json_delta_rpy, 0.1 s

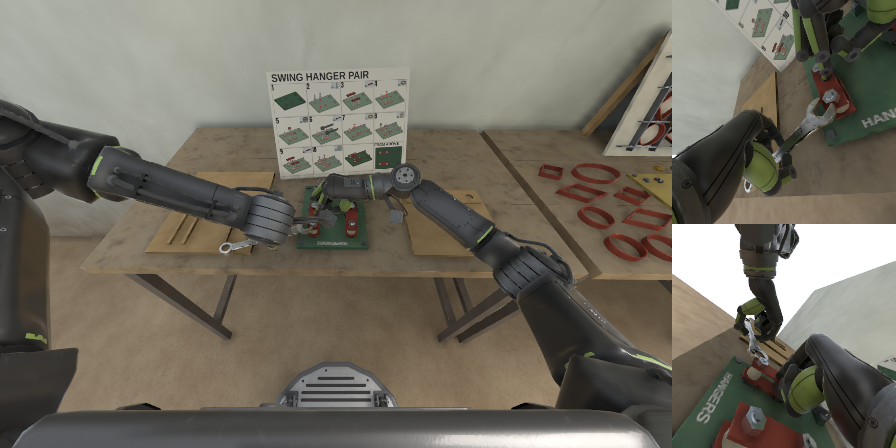R 491 46 44, 2 62 -79, 1 79 62, 0, tips 21 44 80, 17 48 125, 6 44 75, -10 40 66, -22 38 60. L 415 157 28, -1 24 -97, -96 -26 -6, 4, tips 20 -32 107, 18 -58 107, 7 -45 62, -10 -43 56, -22 -42 50. Base. Head 0 50. Camera 97 0 463, 64 0 -76, 0 -100 0

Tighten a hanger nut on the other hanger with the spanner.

{"left": {"position": {"x": -0.4, "y": -0.9, "z": 0.6}, "grip": 0.00}}
